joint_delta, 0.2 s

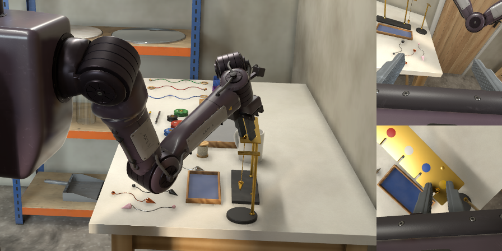R joints 30 6 31 93 -50 -103 -133, 574 -435 196, 33 -21 -92, -53 -85 0, 22. L joints 69 65 -93 94 -23 61 -119, 460 129 216, -13 -98 -17, -96 8 28, 110. Torso joints 769. Camera -949 -570 750, 93 18 -33, 20 -98 3

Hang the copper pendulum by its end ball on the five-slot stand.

R486508477515578504446500 L500500500499500500500500
